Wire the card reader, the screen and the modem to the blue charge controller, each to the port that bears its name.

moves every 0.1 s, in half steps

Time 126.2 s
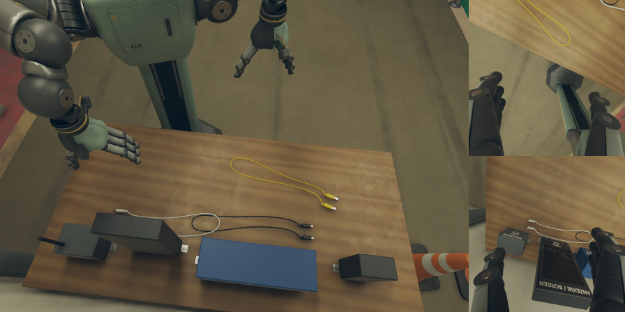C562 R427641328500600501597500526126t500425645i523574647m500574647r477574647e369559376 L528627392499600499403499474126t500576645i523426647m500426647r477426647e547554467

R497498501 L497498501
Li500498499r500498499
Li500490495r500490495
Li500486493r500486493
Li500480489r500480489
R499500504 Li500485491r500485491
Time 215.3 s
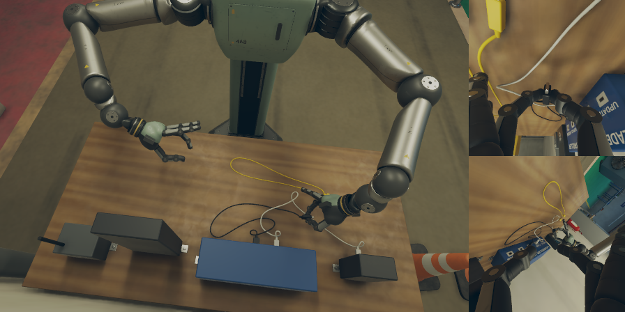C562 R470682356584550477552439560031t500475645i523600631m500523646r477600631e385631447 L572707310456590500488494401003t500511643i523411639m500490646r477410639e634628375

R568500507500494500500 L435442571468526515500i500506503r500506504
R568498505500494500500e509510462 L418460574462534519500
R568500503500494500500 L410468578460536521500i500505503
R568500501500496500500 L408468578458536521500t500468479i500505503
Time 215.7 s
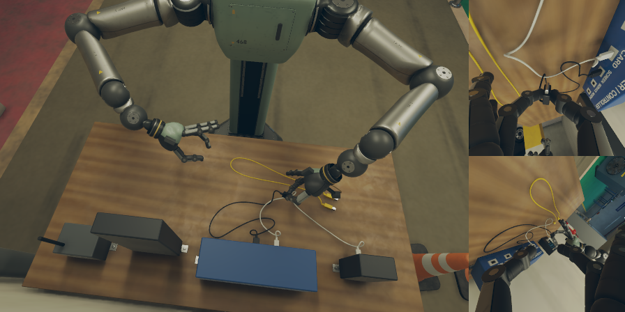C562 R485682356585550481550439562031t500475645i523600631m500523646r477600631e387634439 L553698326443581488467463413003t500511643i523417643m500490646r477415642e647631385

R568502501500496500500 L408468578456536521500
R566502497 L410468576458536521500e516514520
R568504493 L408470578458536521500e508516512
R566506489 L412470572458534521500e502520506
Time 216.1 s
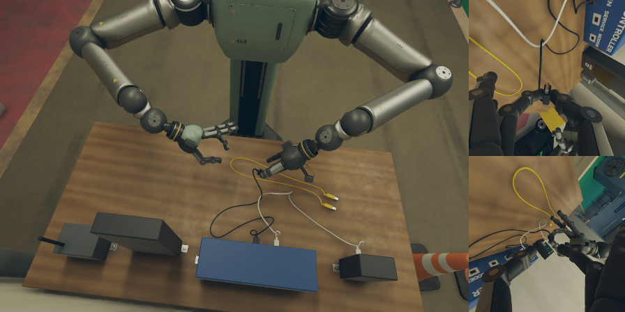C562 R500683355585549482549439562031t500475645i523600631m500523646r477600631e391639429 L533691342428566481454434441003t500511643i523420645m500490646r477415642e651634390

R554506491 L427476562464530517500
R538502493 L447480545474522513500
R522500498 L471488525486512508500
L490496510
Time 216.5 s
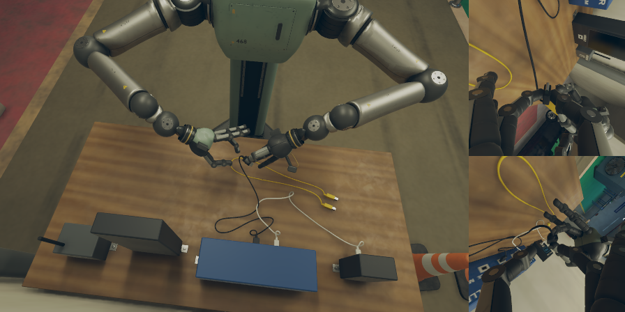C562 R507684353585549482549439562031t500475645i523600631m500523646r477600631e394642422 L522688349420557481453422459003t500511643i523420645m500490646r477415642e650637390

hold
hold
hold
R508500504
R516502504498498502500
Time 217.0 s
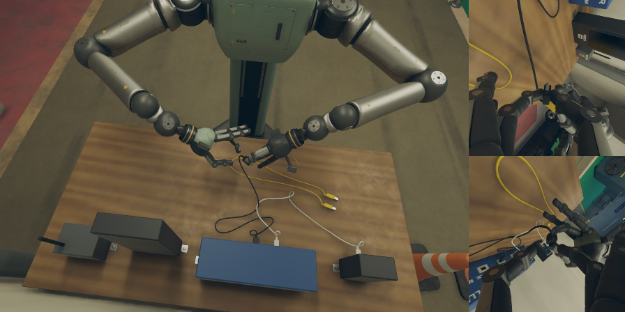C562 R508684354585550482549439563031t500475645i523600631m500523646r477600631e394642422 L522688349420557481453422459003t500511643i523420645m500490646r477415642e650638390

R524504505496498502500
R528504505496500502500
R530508503498500502500
R528510501
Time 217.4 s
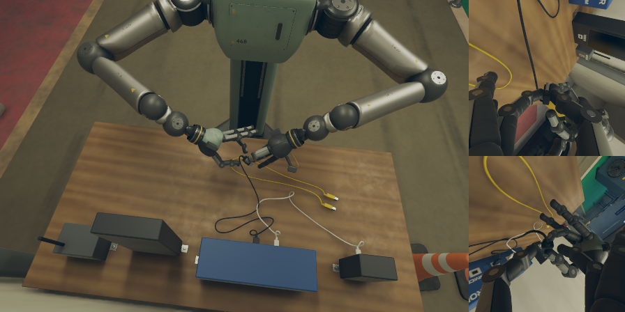C562 R514686354584551482549441564031t500475645i523600631m500523646r477600631e397644419 L523688349420557481453422459003t500511643i523420645m500490646r477415642e650638390

R522510500
R516506500
hold
hold
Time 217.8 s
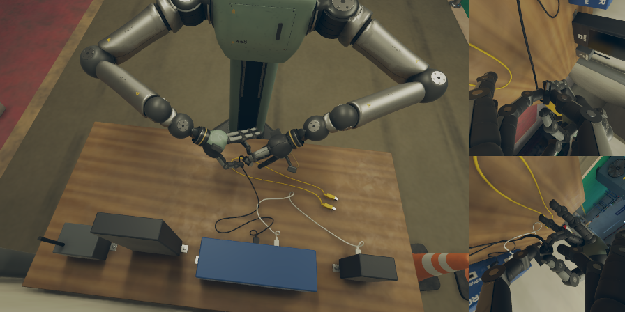C562 R517687354584551482549441564031t500475645i523600631m500523646r477600631e399646416 L523688349420557481453422459003t500511643i523420645m500490646r477415642e650638390

R500498502
hold
Rt500501500i500502498m500499500r500502498
Rt500504500m500496500
Rm500492500
Rt500504500i500503497m500496500r500503497
Rt500504500m500496500
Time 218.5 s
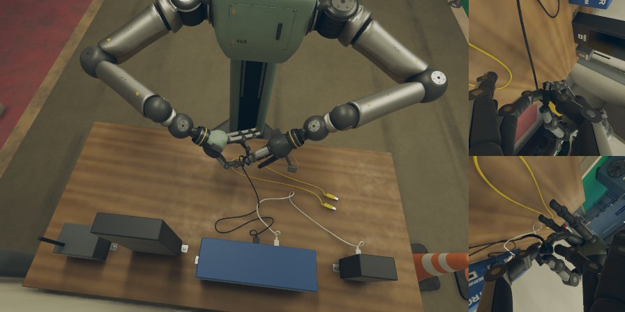C562 R517687353584550482549441564022t500479645i523599632m500518646r477599632e399646416 L523688349420557481453422459003t500511643i523420645m500490646r477415642e650638390

Rt500504500m500496500
Rt500504500
Rt500505498i500503497m500492497r500503497
Rt500519492i500501499m500472486r500501499
Rt500530484i500498502m500457471r500497502
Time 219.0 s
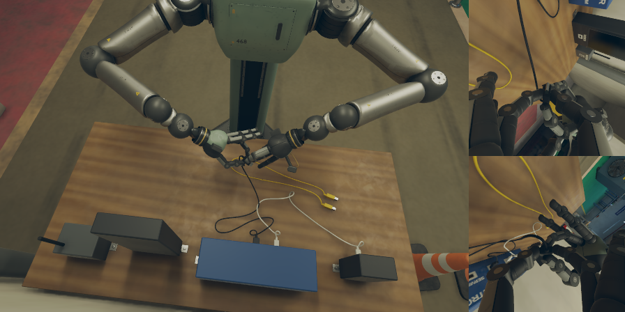C562 R517687353584550482549441564015t500482644i523598633m500515646r477598633e399646416 L522688349420557481453422459003t500511643i523420645m500490646r477415642e650638390

Rt500529484i500495504r500495504
Ri500494504m500460474r500495504
Rt500527486i500494504m500461475r500496503
Rt500526487i500495504m500462476
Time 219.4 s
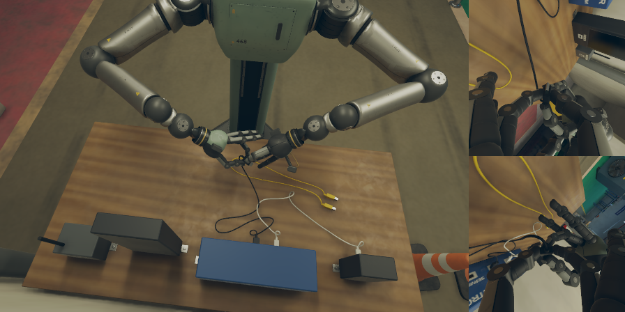C562 R517687353584551482549441564014t500483644i523591638m500515646r477591639e399646416 L522688349420557481453422459003t500511643i523420645m500490646r477415642e650638390

Ri500493504m500462477
Rm500463477r500498501
hold
Rt500525488i500495502
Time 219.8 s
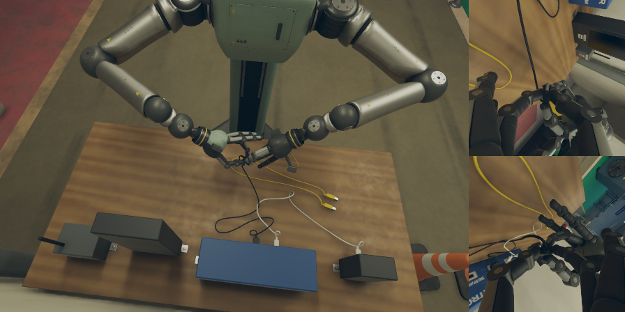C562 R517687353584551482549441564014t500483644i523585642m500515646r477588640e399646416 L522688349420557481453422459003t500511643i523420645m500490646r477415642e650638390

R498498502i500495503m500463478r500497502
Ri500495503r500496502
hold
Li500500499m500549457
Rt500524488m500464478r500497501
